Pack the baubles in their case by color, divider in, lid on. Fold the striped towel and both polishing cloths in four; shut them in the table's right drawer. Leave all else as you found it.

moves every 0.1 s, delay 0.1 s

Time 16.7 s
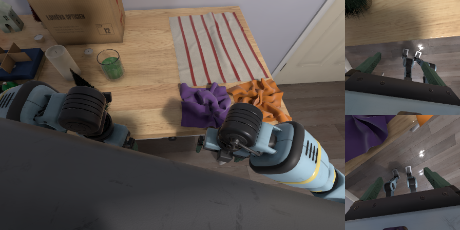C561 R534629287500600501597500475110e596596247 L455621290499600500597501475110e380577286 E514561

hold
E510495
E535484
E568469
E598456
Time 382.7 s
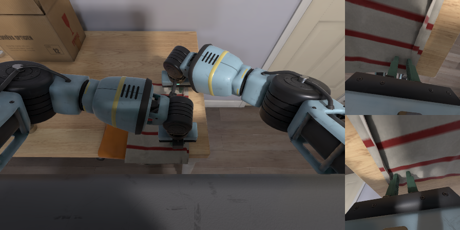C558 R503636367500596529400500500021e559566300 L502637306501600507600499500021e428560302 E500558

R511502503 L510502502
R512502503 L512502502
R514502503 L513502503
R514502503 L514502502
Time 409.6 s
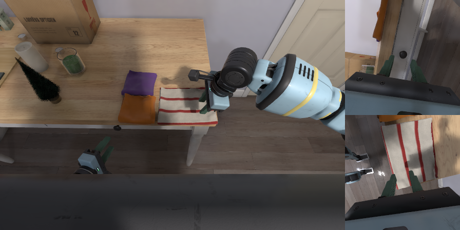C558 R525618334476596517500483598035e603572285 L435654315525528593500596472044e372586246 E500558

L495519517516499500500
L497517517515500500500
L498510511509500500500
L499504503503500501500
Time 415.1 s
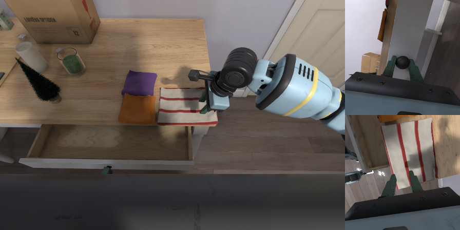C558 R524618334476596517500483598035e603572285 L436661291525504597499600496034e378597236 E500558

L500501492
L500501486
L500501481
L500501480
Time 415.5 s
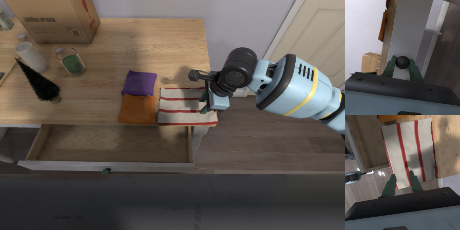C558 R524618334476596517500483598035e603572285 L436661287525504597499600496034e378597234 E500558

L500501481
L500501482
L500501482e500500497
L499501481
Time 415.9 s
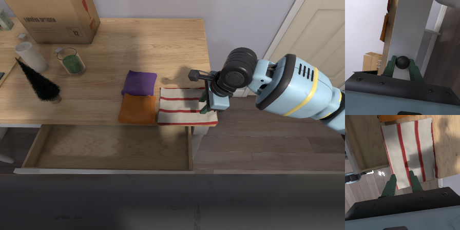C558 R524618334476596517500483598035e603572285 L436662280525504597500600496034e378597232 E500558

L500501481
L499501481
L499501482
L499501482
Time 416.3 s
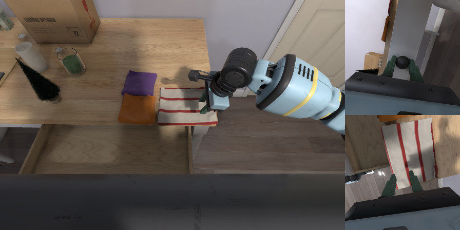C558 R524618334476596517500483598035e603572285 L436662273525504597500600496034e378598229 E500558

L499501481
L499501481
L499501481
L499501483
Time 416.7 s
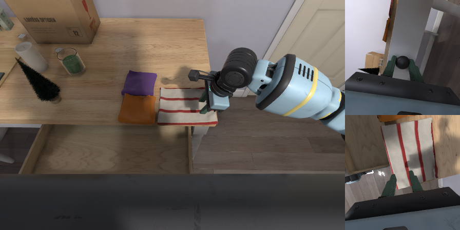C558 R524618334476596517500483598035e603572285 L436662266525504597500600496034e378598226 E500558

L500501489
L500501495
L500501498
hold
L500501498499500500515
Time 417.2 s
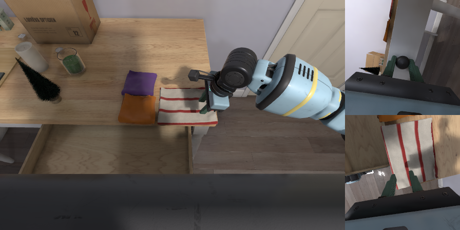C558 R524618334476596517500483598035e603572285 L436662263525504597500600496034e378598225 E500558

L500501498499500500514
hold
hold
hold
hold
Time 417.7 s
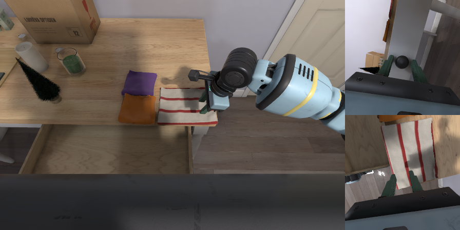C558 R524618334476596517500483598035e603572285 L436662263525505597500600495048e378598225 E500558

hold
R499497493504500502503 L489500497
R497494486509499504500 L479500494
R495494483511499504500 L477500492
R493495484511499504505 L481500493500500500503
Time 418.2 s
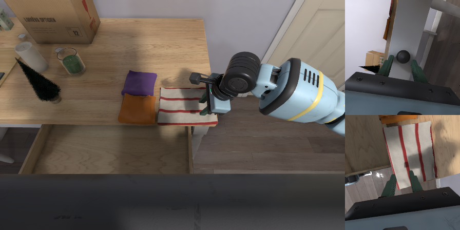C558 R524616330473593525500474597035e607573281 L430662261525505597500600495048e375596224 E500558

R492497486511499505500 L485499495
R491498486511499505504 L489498497
R489501486511499503500 L493492499496501500500
R486503486512500501500 L496483500493501499500e481478506
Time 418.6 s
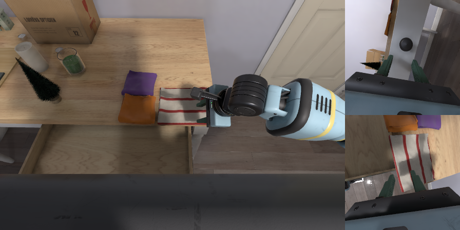C558 R520615324467585540501458591043e610577276 L424661259525506597500600494051e372592223 E500558

R481506486512500500500 L496471501492502499500e476468506
R478509485512500500505 L498462501492502500503e473460503
R476510486513500500500 L498457501491502500500e474456501
R475511488513500500500 L499459501492502500504
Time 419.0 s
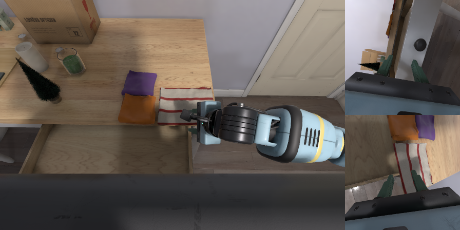C558 R512618318466577555501442582048e604586274 L423647260527518594500598481051e361576225 E500558

R475510492513500500500 L499466502492502499500
R477510494512500500504 L500477503492502499505
R479508496510500500500 L501489505494502500500
R480508498507500500500 L503497507497501500500
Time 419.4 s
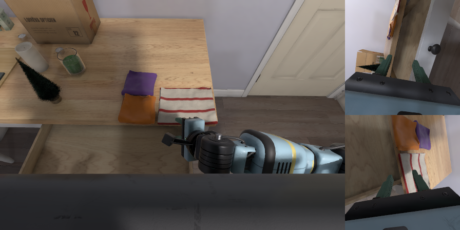C558 R501623314467566568501428570052e595595272 L423634261530530591500595469056e355562224 E500558

R481507499505500500500 L504500511498501499500
R482507500504500500500 L506500515497501499500
R482507499504499500500e483506502 L509499519497501500500
R481507499505499500503e482506502 L511500522497501500500
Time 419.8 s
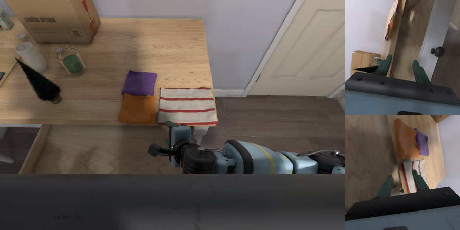C558 R493626314467560572501423564052e587599272 L425634266531534589500594465056e355561226 E500558

R482507500505500500500 L513500526497501500500
R483507499504500500500 L514500529498501500503
R483506499504500500500 L516500532497501499500
R483506500505500500503 L517500534497501499500
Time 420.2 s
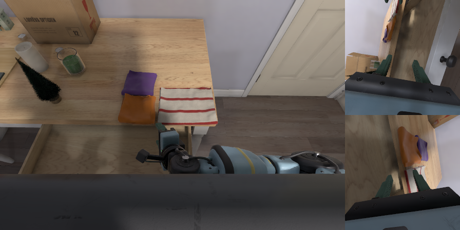C558 R485629314466555576501419559055e579602271 L431634278533537587500592461059e356564230 E500558

R483506500505500500500 L519500537497501500500
R484505500505500500500 L521500540497501500500
R484505500504500500500 L522499542497501500500e510514525
R484505500504500500500 L523500544497501500500e513515529
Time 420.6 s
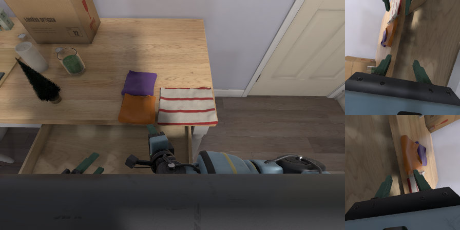C558 R478631314467549580501415552058e572604270 L440634295534540585500590457059e360570238 E500558

R485504500505500500500 L525500547497501500500e515516531
R487504500505500500503 L524500545497500500500e517515530
R492503500 L515499527e511508519
L505499509
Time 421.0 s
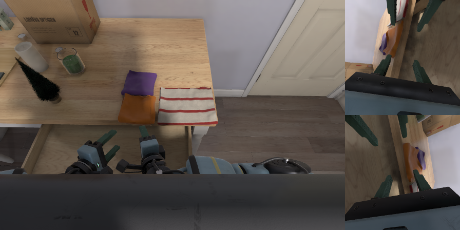C558 R472633314467544584501412547061e566606269 L450634314535543583500589454059e366575249 E500558

R500500499
hold
hold
hold
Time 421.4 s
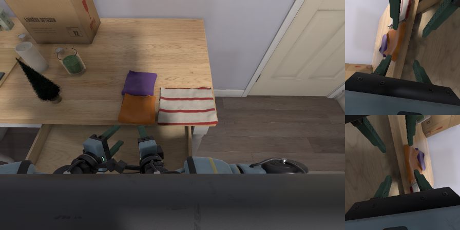C558 R471633314467544583501412547061e566606269 L450634315535544583500588453059e366575250 E500558

R500500517499500500500 L500501517499500500503
R500501534497500500503e500489516 L501501533497500500504
R501502538497500500500e500487518 L501501537497501500500
R501502531497500500500 L501502531497501500505
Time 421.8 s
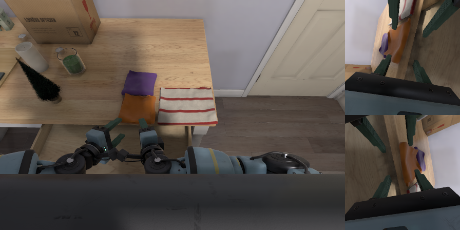C558 R472633325467546582501413549064e566602274 L451635325535546581499587451063e368575255 E500558

R500502521497499500500 L500501522497500500500
R500502513497499500500 L500502513497500500500
R501506506498500500500 L500507506498500500500
R501511502 L500511502
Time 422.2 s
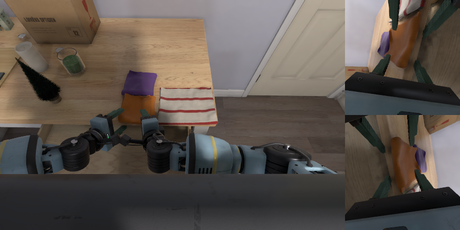C558 R472635332467550580500415553064e566600276 L451636332535549580499585447064e370575259 E500558

R500517500 L500517499
R500520500 L500519500
R500514499 L500513500
L500504500
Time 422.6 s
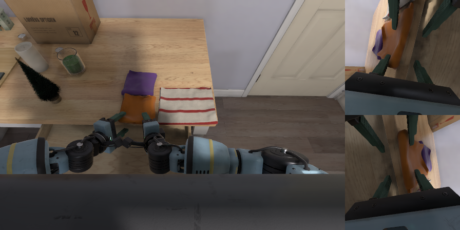C558 R472642332467550580501415553064e565602274 L451643332535549580500585447064e372579258 E500558

L500501499
R500500500
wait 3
R499499500
hold
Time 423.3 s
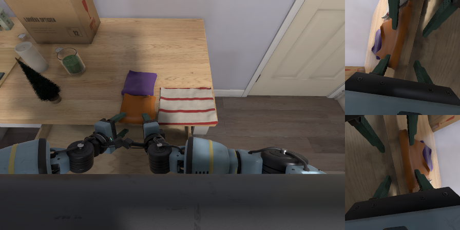C558 R472642332467550580501415553064e564602274 L451643332535549580500585447064e372579258 E500558

hold
hold
R500501500 L500502500e501498503
R500501499500500500491 L500502499500500500491
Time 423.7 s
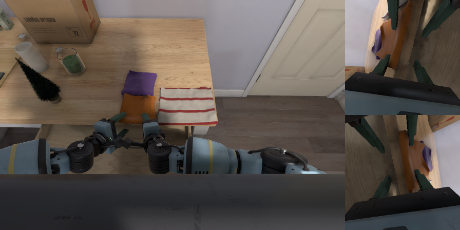C558 R472642332467550580501415553064e564602274 L451644332535549579499585447064e372578259 E500558

R500499498 L500500499
R500498498499500500490 L500500497499500500490
R500497499 L500499497
R500498498500500500491 L500500496498500500490
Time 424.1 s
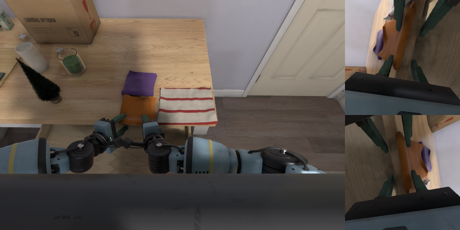C558 R471641332467550580501415553046e564602274 L451642332535549580500586448047e372578259 E500558

R500497498500500500500 L499499497
R500498497499500500490 L499501495498500500490
R500497497 L499499496
R501499496499500499494 L499501495498500500492
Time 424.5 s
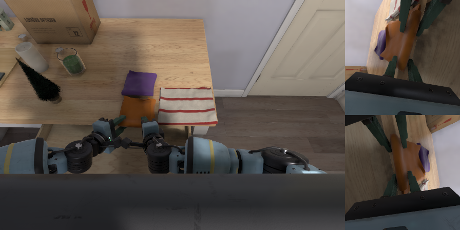C558 R471639331466549580501415552028e565602274 L451640331535549580500585448029e371577258 E500558

R501497498 L500499496
R500498499499500500492 L500500496499500500492
R500497499e501498504 L500499497
R500498498500500500494 L499500497498500501494
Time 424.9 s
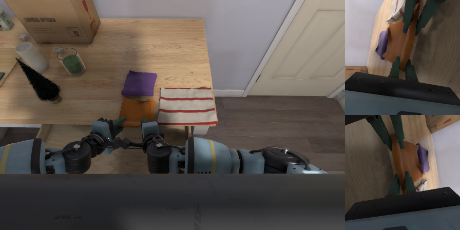C558 R471637329467550580501415553015e565601275 L451639330535548580500586448014e370576258 E500558

R500496500 L499498498
R500496500500500500495 L499499498499500500495
R501496500500500500495 L500498499
R501498500 L500498499
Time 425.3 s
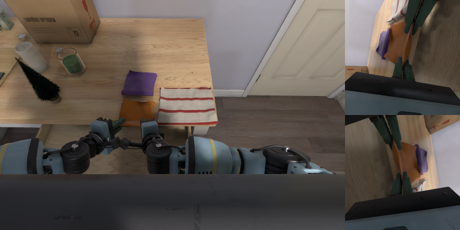C558 R472635329466549580501415553005e566601275 L451637329535549580500585448004e369575258 E500558

hold
hold
R500500499499500500490 L499500500500500500490
hold
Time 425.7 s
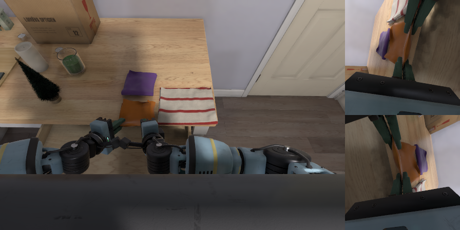C558 R472635329467550580500415553004e566601275 L451636329535549580500585448004e369575258 E500558

R500500500500500500500
hold
R500500500 L500500499
R500494498 L500494498
R500488496 L499488496
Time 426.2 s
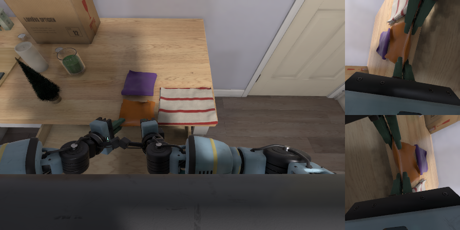C558 R471634329466550580500415553004e566601276 L451635329535549580500585448004e369574257 E500558

R501485494 L499484494
R501485493 L500484493
R501485493 L500485492
R500485492 L499485491
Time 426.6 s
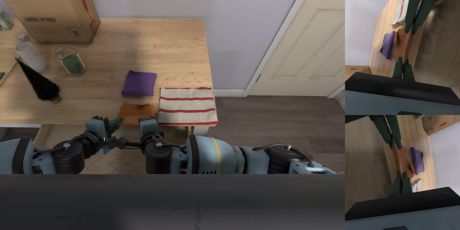C558 R472627326466550580500415553004e566600276 L451629326535549580500585447004e366571256 E500558

R500483490 L499483490499500500500
R500482488499500500500e499496503 L499482489
R500484486e499497503 L499484487499500500500
R500489485499500500500 L499489485499500500500
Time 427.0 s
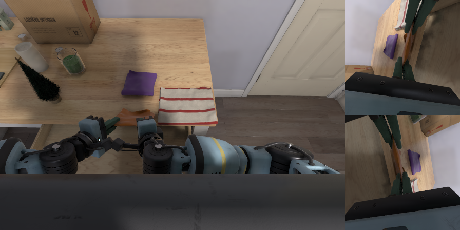C558 R471620321466550579500416554004e566599277 L450621321535550579500584446004e364567254 E500558

R498496485498501500500 L497496485498500500500
R495501486498501500500 L495502486498500500500
R492508486498500500500 L491509485498500500500
R490512486498500500500 L489513486498500500500
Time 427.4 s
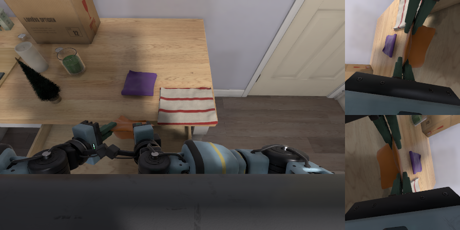C558 R469620314467553578501417556004e563601275 L448622314535553578499583444004e361565250 E500558

R493509491498500500500 L493509491e496495495
L497503497
hold
hold
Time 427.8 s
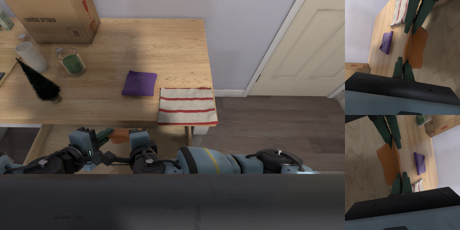C558 R467623312467554577501418557004e562602274 L446624312535554577500582443004e360564249 E500558

hold
hold
hold
hold
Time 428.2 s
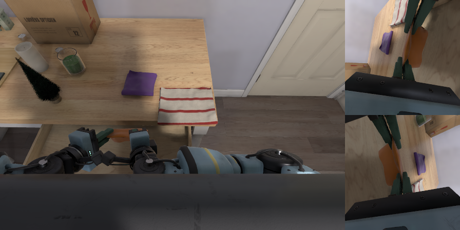C558 R467623312467554577501418557004e562602274 L446624312535554577500582443004e360564249 E500558

hold
hold
hold
hold
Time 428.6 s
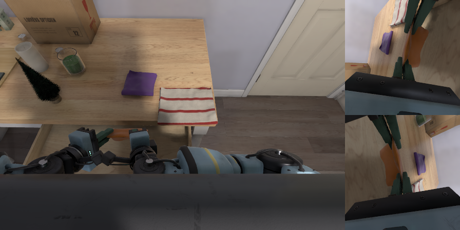C558 R467623312467554577501418557004e562602274 L446624312535554577500582443004e360564249 E500558

hold
hold
hold
hold
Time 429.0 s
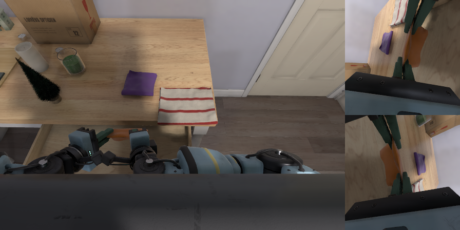C558 R467623312467554577501418557004e562602274 L446624312535554577500582443004e360564249 E500558

hold
hold
hold
hold
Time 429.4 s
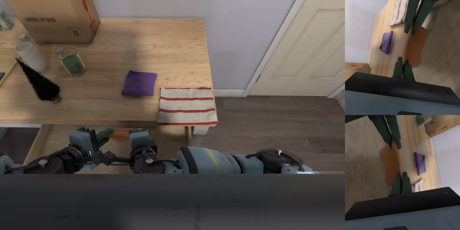C558 R467623312467554577501418557004e562602274 L446624312535554577500582443004e360564249 E500558

hold
hold
hold
B500501500
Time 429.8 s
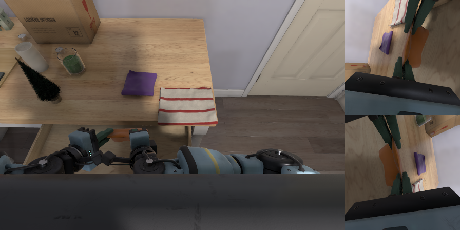C558 R467623312467554577501418557004e562602274 L446624312535554577500582443004e360564249 E500558

B500504500
B500509500
B500514500
B500518500
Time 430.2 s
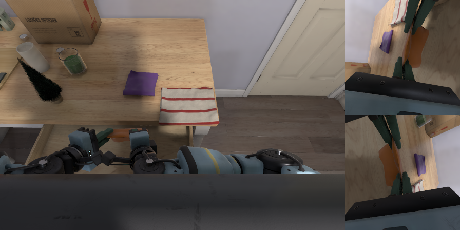C558 R467623312466554577501418557004e561602274 L446624312535554577500582443004e360564249 E500558

B500521500
B501525500
B501528499
B500531499
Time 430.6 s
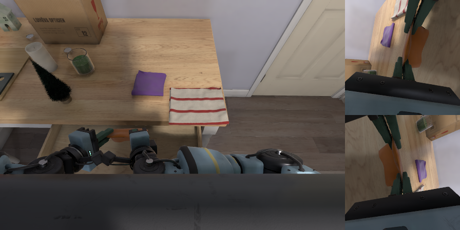C558 R467623312466554577501418557004e561602274 L446624312535554577500582443004e360564249 E500558

B500533500
B500535500
B500536500
B500537500
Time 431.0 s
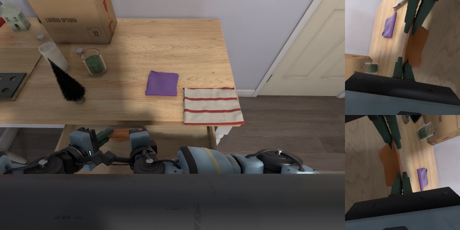C558 R467623312467554577501418557004e562602274 L446624312535554577500582443004e360564249 E500558

B500537500
B500537499
B500537499
B500536500
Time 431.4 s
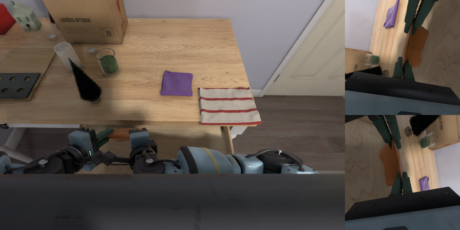C558 R467623312467554577501418557004e562602274 L446624312535554577500582443004e360564249 E500558

B501534500
B501531500
R501500500 B500528500
B500525500
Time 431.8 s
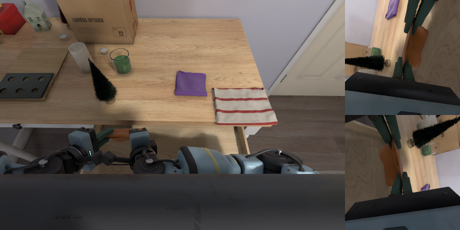C558 R467623312467554577501418557004e562602274 L447624312535554577500582443004e361564248 E500558

B500523500
B500519500
B500514500
B500510499
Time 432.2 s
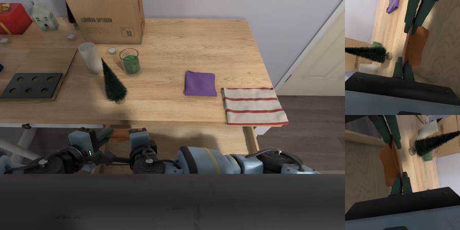C558 R468623312467554577501418557004e562602274 L447624312535553577500582443004e361564249 E500558

B500505499
hold
hold
hold
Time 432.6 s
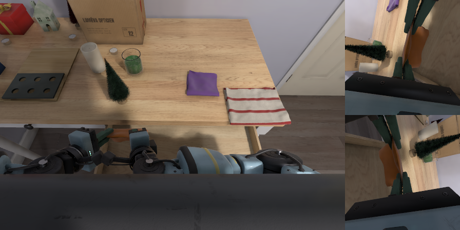C558 R467623312467554577501418557004e562602274 L446624312535554577500582443004e360564249 E500558

R500500500
hold
hold
R499505505 L499505505
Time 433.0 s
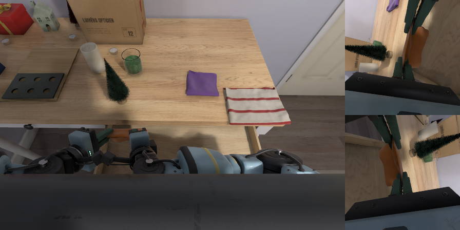C558 R467623312467554577501418557004e562602274 L447624312535554577500582443004e360564249 E500558

R498511510 L497511511
R497515512 L496514512
R497515511 L496515511
R497515508500499500500 L496515509
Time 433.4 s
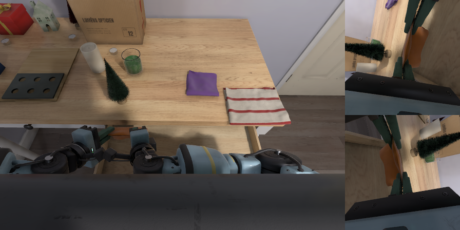C558 R466628317467554577501418557004e561602274 L445630317535554577500582443004e362567250 E500558

R497516506 L496515507
R497517504 L496516504
R497518502 L496517502
R497520500 L496519500499500500500
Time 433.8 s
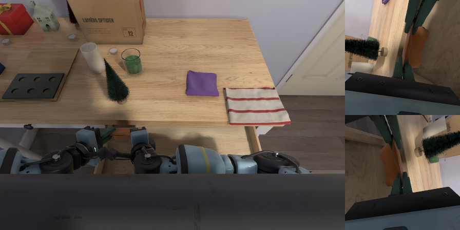C558 R465636319466554577500418557004e560604272 L444637319535553577500582443004e363570250 E500558

R496521498 L496520498
R497520496499500500500e496503496 L496520496499500500500
R498517494498500500500e497502497 L497518494498500500500
R499513489496500500500 L498513490497500500500
